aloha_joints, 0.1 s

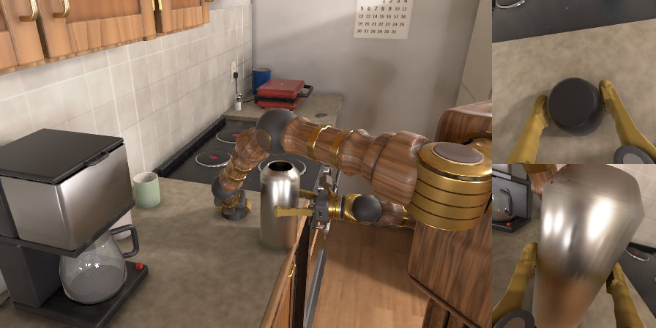R joints 26 -6 120 85 -33 27 51, 490 216 130, 74 66 -8, 67 -75 0, 99. L joints 95 16 5 57 78 -28 61, 681 280 26, 59 -39 -71, -55 -83 0, 73. Torso joints 570. Camera -250 702 657, 81 -40 -43, -45 -89 -1
[1.663, 0.282, 0.081, 0.987, 1.358, -0.486, 1.059, 0.73, 0.448, -0.097, 2.089, 1.487, -0.581, 0.467, 0.892, 0.99, 0.570]

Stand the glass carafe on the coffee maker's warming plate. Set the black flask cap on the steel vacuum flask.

[1.669, 0.282, 0.079, 0.991, 1.357, -0.486, 1.062, 0.63, 0.447, -0.096, 2.090, 1.490, -0.581, 0.468, 0.893, 0.89, 0.570]
